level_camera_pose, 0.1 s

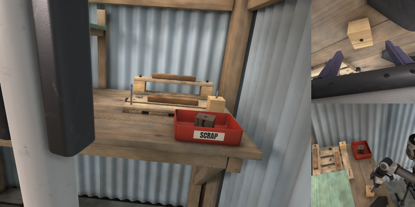R -274 180 684, 11 94 32, -96 1 29, 96. Base. Camera 1091, 2 30 95, 100 -7 0
R432545421511594532404501529096 B500500500

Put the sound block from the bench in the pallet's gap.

R432548421510594531404501529096
